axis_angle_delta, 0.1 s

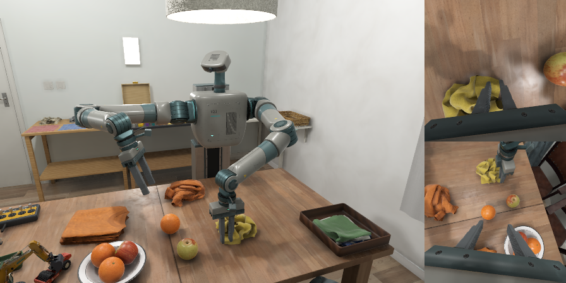R 492 -434 235, 12 32 -94, 94 -34 0, 69. L 603 -153 13, 0 1 -100, 3 -100 -1, 23. Base. Camera 1414 -464 712, -91 28 -32, 29 96 0

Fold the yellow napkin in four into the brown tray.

right position: 0.0 0.0 0.0
left position: 0.0 0.0 -0.2; rotation: 0.87 0.20 0.45 0.2
base: 0.0 0.0 0.0
